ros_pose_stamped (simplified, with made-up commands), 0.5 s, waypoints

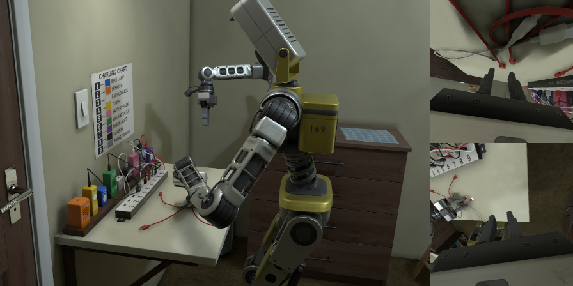R 377 -313 212, -10 34 -93, 0 -94 -35, 25. L 348 -19 36, 3 -74 -67, 100 4 0, 30. Base. Camera -22 1434 672, 19 -94 -29, -98 -21 3
right_pose: {position: {x: 0.3770, y: -0.3127, z: 0.2121}, orientation: {x: -0.983, y: -0.008, z: 0.049, w: 0.176}}
right_gripper: {position: 0.0248}
left_pose: {position: {x: 0.3476, y: -0.0192, z: 0.0364}, orientation: {x: 0.631, y: 0.660, z: -0.281, w: 0.294}}
left_gripper: {position: 0.0304}
base: {forward: 0.0000, left: 0.0000, turn_left: 0.000}

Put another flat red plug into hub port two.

right_pose: {position: {x: 0.3767, y: -0.3128, z: 0.2123}, orientation: {x: -0.983, y: -0.009, z: 0.049, w: 0.175}}
left_pose: {position: {x: 0.3439, y: -0.0197, z: 0.0342}, orientation: {x: 0.583, y: 0.703, z: -0.259, w: 0.313}}
left_gripper: {position: 0.0254}
